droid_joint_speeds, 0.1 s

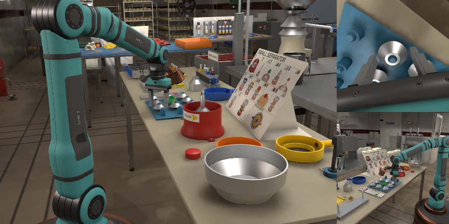R joints -26 -4 117 0 67 3, 535 236 28, 0 0 -100, -40 91 0, 67. Camera -234 -986 445, 53 79 -30, 83 -56 -3

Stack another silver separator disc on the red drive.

[0.00, 0.00, 0.00, 0.00, 0.00, 0.00, 0.39]
